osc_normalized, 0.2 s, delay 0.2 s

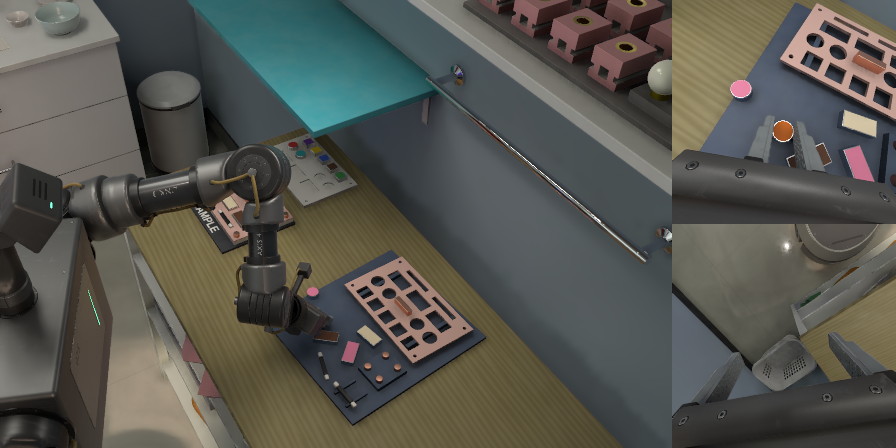R 416 -451 257, 0 0 -100, 0 100 0, 110. L 538 217 29, 50 44 -75, 66 -75 0, 25. Base. Camera 421 -803 1289, 10 71 -69, 99 -14 0

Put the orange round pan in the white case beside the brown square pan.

[0.000, 0.000, 0.000, 0.000, 0.000, 0.000, -1.00, 0.011, 0.113, 0.042, 0.000, 0.000, -0.032, 0.64, 0.000, 0.000, 0.000]
